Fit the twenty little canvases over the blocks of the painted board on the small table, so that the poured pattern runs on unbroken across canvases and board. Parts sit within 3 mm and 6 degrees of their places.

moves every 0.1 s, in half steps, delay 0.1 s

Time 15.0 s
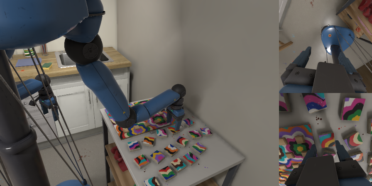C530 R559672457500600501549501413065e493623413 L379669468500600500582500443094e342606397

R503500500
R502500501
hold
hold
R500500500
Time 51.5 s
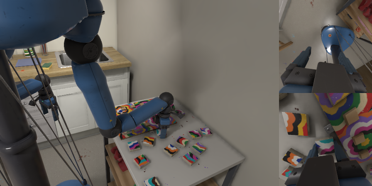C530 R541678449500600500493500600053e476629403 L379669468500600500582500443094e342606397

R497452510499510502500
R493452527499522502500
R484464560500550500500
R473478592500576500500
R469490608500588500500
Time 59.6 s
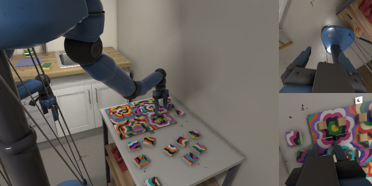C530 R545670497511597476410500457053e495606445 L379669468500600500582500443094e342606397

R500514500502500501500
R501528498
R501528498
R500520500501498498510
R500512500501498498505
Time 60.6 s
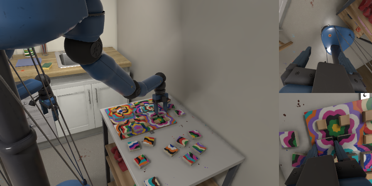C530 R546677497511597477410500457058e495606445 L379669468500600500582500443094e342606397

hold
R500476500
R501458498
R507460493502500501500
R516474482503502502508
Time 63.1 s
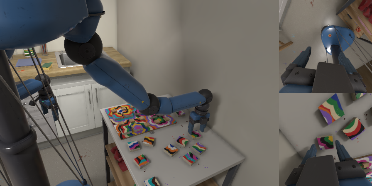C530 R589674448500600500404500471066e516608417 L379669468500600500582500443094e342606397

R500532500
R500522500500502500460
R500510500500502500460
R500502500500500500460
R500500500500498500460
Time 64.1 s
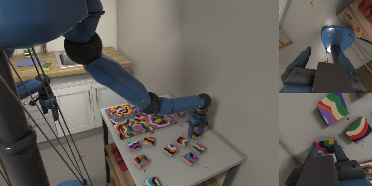C530 R589678449500600500404500472053e517607417 L379669468500600500582500443094e342606397

R496462502500492500500
R488470506500482500500
R473480513500456500500
R462486519500430500500
R454490523500414500500
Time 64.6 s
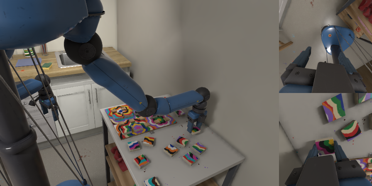C530 R584670451500600500419500442053e511612417 L379669468500600500582500443094e342606397

R448492524499406502500
R447490526499404502500
R447488526500404500500
R447488526500404500500
R447488526499404502500
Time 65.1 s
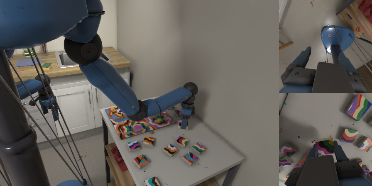C530 R568667459501600500506500400053e501618417 L379669468500600500582500443094e342606397

R450492525499404502500
R448496527500402500500
R447498526502402501500
R448502524499404502500
R448504524500404500500
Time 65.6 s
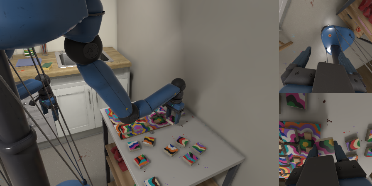C530 R555666465500600500578500438053e493622417 L379669468500600500582500443094e342606397

R447506526500404500500
R448510527500404500500
R450516525499406502500
R454518523500414500500
R462518519502430501500
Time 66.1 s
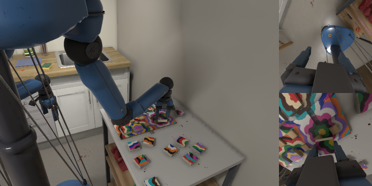C530 R539670473500600500596500528053e485625417 L379669468500600500582500443094e342606397

R477510511502456501500
R489504505500478500500
R494500501500492500500
R497500500500498500500
hold
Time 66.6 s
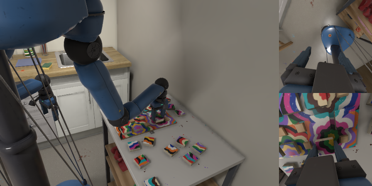C530 R537671474500600500590500543053e483625416 L379669468500600500582500443094e342606397

hold
R500498500500500500500
hold
R500502500
R500514500
R500528500
R500530500
R500522500500500500510
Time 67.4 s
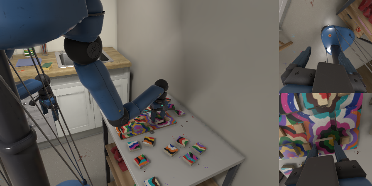C530 R537676474500600500590500543053e483625416 L379669468500600500582500443094e342606397

R500510500500500500505
hold
hold
hold
R500500500
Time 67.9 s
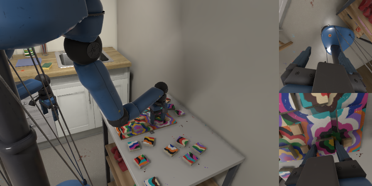C530 R537677474500600500590500543058e483625416 L379669468500600500582500443094e342606397

hold
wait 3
R500478500
R501458498
R507458493500506500500
R518468481500514500508
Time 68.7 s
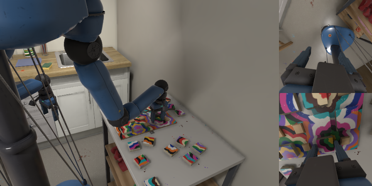C530 R537672474500600500591500542058e483625416 L379669468500600500582500443094e342606397

R543476454500532500500
R568484430499552502500
R584494415499564502500
R592502406500570500500
R595508406498572499500
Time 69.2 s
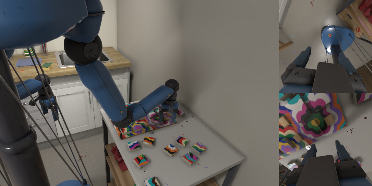C530 R554667457499600500600501500066e491624412 L379669468500600500582500443094e342606397

R594510408498570499500
R592508406498570499500
R590506407498570499500
R583512417500564497500
R569518432500552497500
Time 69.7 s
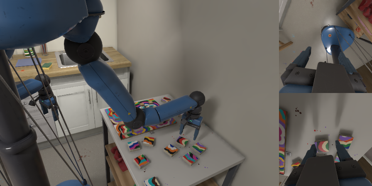C530 R581670429499600500574500433066e505618406 L379669468500600500582500443094e342606397

R543514457500532500500
R520506480500514500500
R507502493498506499500
hold
hold
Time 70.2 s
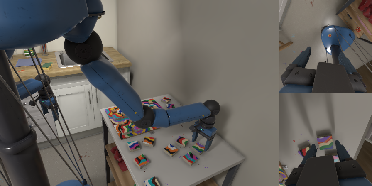C530 R588673423499600500562500422066e510615404 L379669468500600500582500443094e342606397

hold
hold
R500516500
R500532500
R500532500501500498500
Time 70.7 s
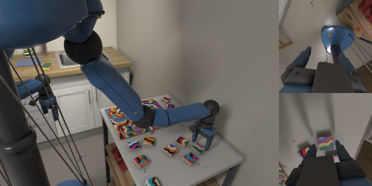C530 R588675423500600500562500422066e510615404 L379669468500600500582500443094e342606397

R502522501501500498460
R500512500500500500460
R500502500500500500460
R499498502500500500460
R499498502500500500490
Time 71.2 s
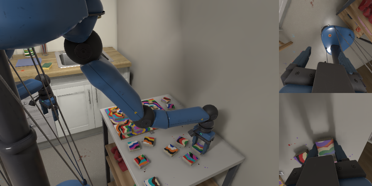C530 R588679423500600500562500422053e510615404 L379669468500600500582500443094e342606397

R500500500500500500490
R498496499500500500490
R500478500
R499462502
R490460507500502500500
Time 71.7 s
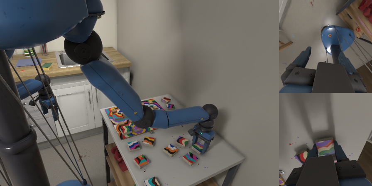C530 R588675423500600500562500422053e510616404 L379669468500600500582500443094e342606397

R474470516
R443478538500506500500
R411482559500508500500
R388488572500510500500
R379492578500512503500
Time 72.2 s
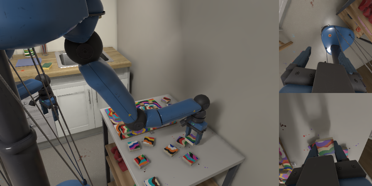C530 R569669435501600500557499418053e495623406 L379669468500600500582500443094e342606397

R377490581500512503500
R377488581502512501500
R377492581502512501500
R378500580500512503500
R390516571500510503500
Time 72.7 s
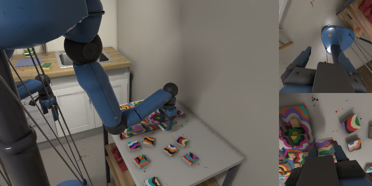C530 R539666455501600500548500413053e477629407 L379669468500600500582500443094e342606397

R409528560502508501500
R443522538502506501500
R474512518
R491504509
R495502504
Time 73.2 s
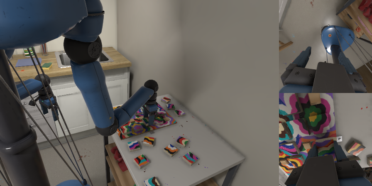C530 R522671466500600500544500410053e472630406 L379669468500600500582500443094e342606397

hold
hold
hold
R502514501
R502528501
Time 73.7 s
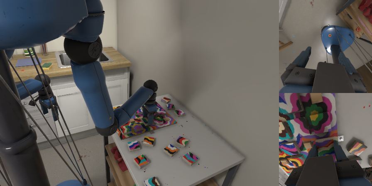C530 R521672467500600500544500410053e472630406 L379669468500600500582500443094e342606397

R501528498
R501522498498500499510
R500512500498500499505
hold
hold
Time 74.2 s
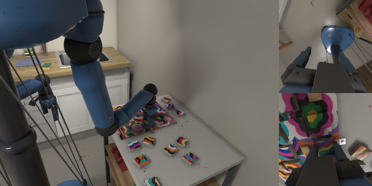C530 R522677466500600500544500410062e471630406 L379669468500600500582500443094e342606397

hold
R500500500
hold
hold
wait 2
R500478500
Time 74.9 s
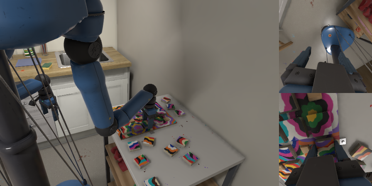C530 R521677466500600500544500410058e471630406 L379669468500600500582500443094e342606397

R501458498500502500500
R501458491500506500500
R499470477500512500508
R499480450500526500500
R501486424500542500500
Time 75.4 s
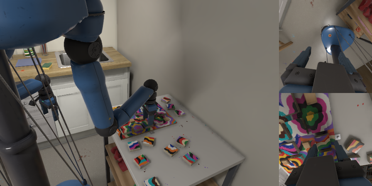C530 R522668461500600500533500406065e470630403 L379669468500600500582500443094e342606397

R502494405500550500500
R502504398500554500500
R501518407500550500500
R501530424500542500500
R502524452500526500500
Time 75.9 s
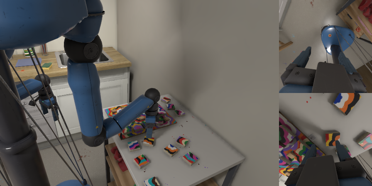C530 R522671436500600501487501401066e458632391 L379669468500600500582500443094e342606397

R501510478498512499500
R500502493497506500500
R500500497
R501500498500500500500
hold
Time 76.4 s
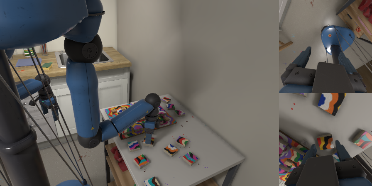C530 R522673433500600500481500402066e457632390 L379669468500600500582500443094e342606397

hold
hold
R500516500
R500532500
R500532500
R500522500500500500460
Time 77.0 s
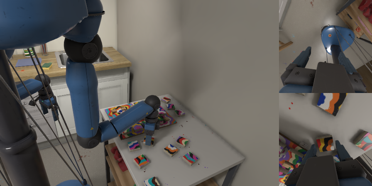C530 R522677433500600500481500402066e456631390 L379669468500600500582500443094e342606397

R500512500500500500460
R500504500500500500460
hold
hold
hold
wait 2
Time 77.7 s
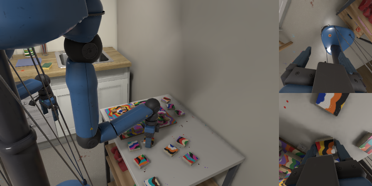C530 R522679433500600500481500402065e456631389 L379669468500600500582500443094e342606397

R500498500500500500460
R500498500500500500490
R500496500500500500490
R500480500500500500490
R499462502500498500500
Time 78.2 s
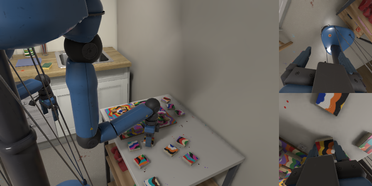C530 R522679433500600500481500402053e456631390 L379669468500600500582500443094e342606397

R493456507500492500500
R483460520500480500500
R460468548500454500500
R439474574500430500500
R426482592500414500500
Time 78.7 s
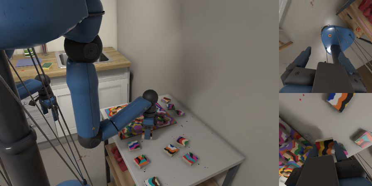C530 R516668440500600500507500400053e458632390 L379669468500600500582500443094e342606397

R418490599502406501500
R415494601500402503500
R414498601500402503500
R416500602502402501500
R416502602502402501500
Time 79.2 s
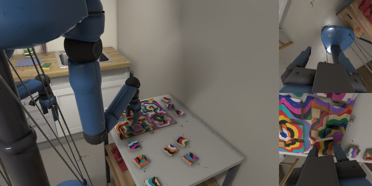C530 R493666467500600500583499444053e463631399 L379669468500600500582500443094e342606397

R415504601502402501500
R417508601502404501500
R424518591500414500500
R438526576499428502500
R460520548500454503500
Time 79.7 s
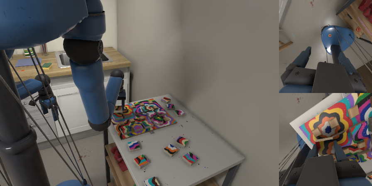C530 R470670495500600499594500533053e462628418 L379669468500600500582500443094e342606397

R481510523502478501500
R494504508503490500500
hold
R500500500
hold
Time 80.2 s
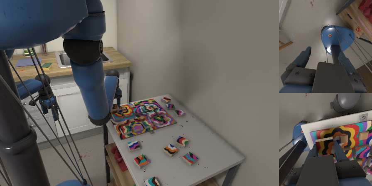C530 R468671498500600500590500543053e462627420 L379669468500600500582500443094e342606397

hold
R499514502
R498528499
R498530499
R500522500500500500510
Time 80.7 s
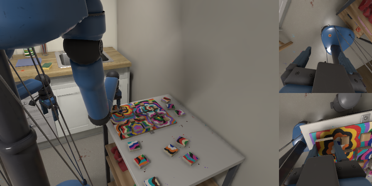C530 R467675498500600500590500543053e462627419 L379669468500600500582500443094e342606397

R500510500500500500505
R500502500
hold
hold
hold
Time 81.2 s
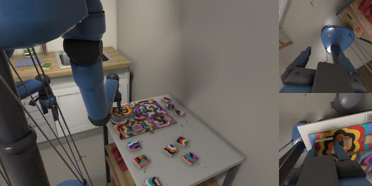C530 R467677498500600500590500543058e462627419 L379669468500600500582500443094e342606397

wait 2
R500478500
R501460498
R504464491
R510478475498500499508
R524488446497502500500
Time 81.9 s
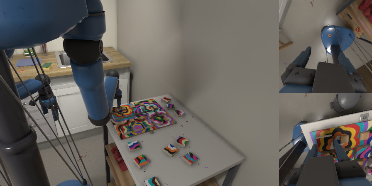C530 R468670496501600500590500543058e462628418 L379669468500600500582500443094e342606397

R538496417497504500500
R548500396497506498500
R552500387497506498500
R553500385496506499500
R553500385494506498500
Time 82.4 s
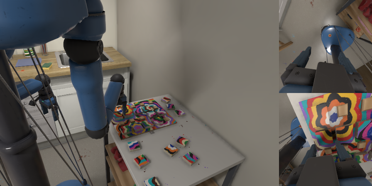C530 R480670471501600498592500539066e461632395 L379669468500600500582500443094e342606397

R554500384495506496500
R555502387495506496500
R553502385494506498500
R552502387494504498500
R548508399495504496500
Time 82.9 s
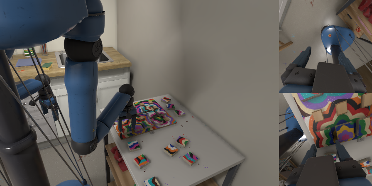C530 R494670440501600494594501534066e449630377 L379669468500600500582500443094e342606397

R541516416497504498500
R526514447
R513506475497502498500
R507502490
hold
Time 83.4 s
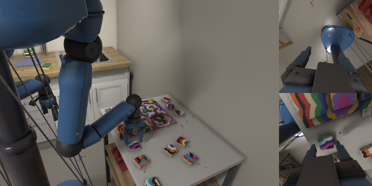C530 R502672424503600492595500531066e442628376 L379669468500600500582500443094e342606397

hold
hold
R503518500
R503534500
R500532500
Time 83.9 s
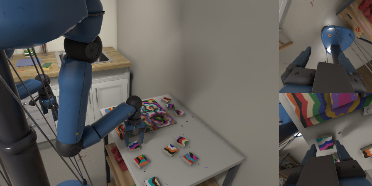C530 R502676423503600491595500531066e442628376 L379669468500600500582500443094e342606397

R500522500500500500460
R500512500500500500460
R500502500500500500460
hold
hold
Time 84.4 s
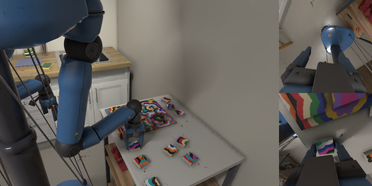C530 R502679423503600491595500531053e441628375 L379669468500600500582500443094e342606397

R500500500500500500460
R500498500500500500490
R500480500500500500490
R500462503500502500490
R502460511501508498500
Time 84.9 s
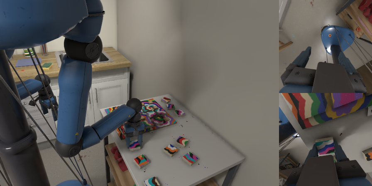C530 R502675424503600491595500531053e442628376 L379669468500600500582500443094e342606397

R504468522501520498500
R507476552504546498500
R510482581507570497500
R513490601507588500500
R515496609509596501500
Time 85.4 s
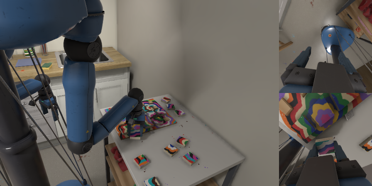C530 R505669444500600495596498471053e454631385 L379669468500600500582500443094e342606397

R515498612508600503500
R513498611508600503500
R513498611506600505500
R513498611508600506500
R515498612505600506500
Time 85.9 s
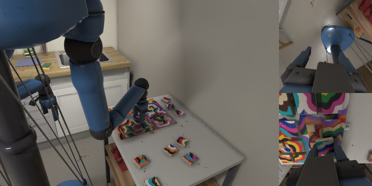C530 R509669474495600503532504405053e469630406 L379669468500600500582500443094e342606397

R516500611505600506500
R515500612503600507500
R513502611503600507500
R516502611501600506500
R516502608499598504500
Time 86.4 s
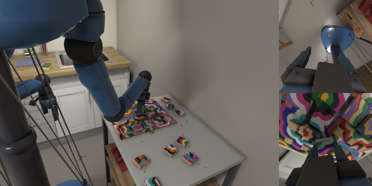C530 R512669502494600508449504414053e479622428 L379669468500600500582500443094e342606397

R513506598499588504500
R511512580498572503500
R508510550499548502500
R505504524500524500500
R503502507500510500500
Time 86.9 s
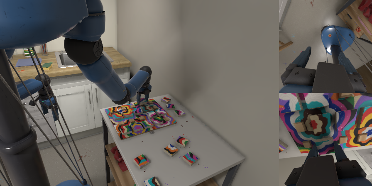C530 R515671521496600508410500456053e483612443 L379669468500600500582500443094e342606397

hold
hold
hold
hold
R500516500
R500530500
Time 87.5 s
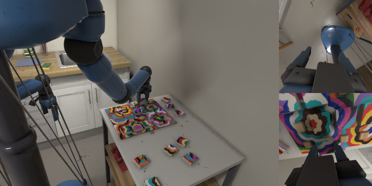C530 R515671521496600508410500457053e483612444 L379669468500600500582500443094e342606397

R500528500
R500520500502500501510
R500512497502500501505
hold
hold
